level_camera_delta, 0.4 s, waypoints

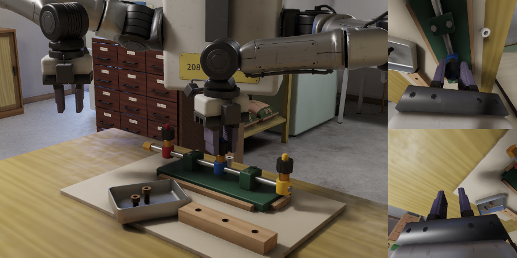R -258 261 1019, 0 100 0, 100 0 8, 26. L 54 322 937, 0 100 0, 91 0 42, 28. Base. Camera 417, 0 29 96, 100 0 0

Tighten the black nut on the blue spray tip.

R500500500 L501500499500604500472 B500500500
